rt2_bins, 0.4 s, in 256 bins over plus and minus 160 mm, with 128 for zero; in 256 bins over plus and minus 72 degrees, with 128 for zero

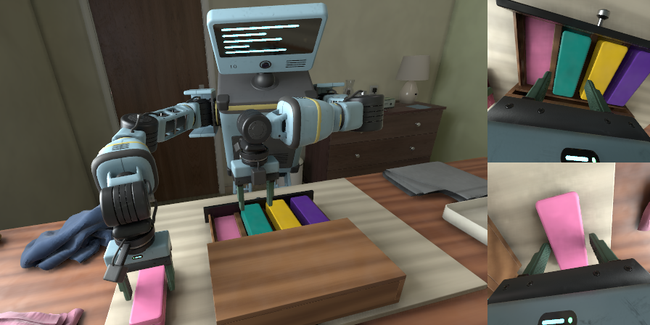R 678 -294 844, -1 0 -100, 23 -97 0, 76. L 496 -60 922, 0 0 -100, -20 98 0, 65. Base. Camera 1052 -84 1277, -92 -1 -39, 1 100 -5

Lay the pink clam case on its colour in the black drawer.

0 128 128 128 128 128 128 131 128 128 128 128 128 128 105 128 128 128
